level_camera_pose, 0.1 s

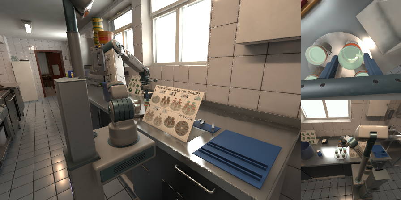R -33 284 1154, 9 100 0, 8 -1 -100, 57. Base. Camera 429, -1 25 97, 100 3 0
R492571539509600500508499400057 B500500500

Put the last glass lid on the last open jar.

R492574539509600500508499400047
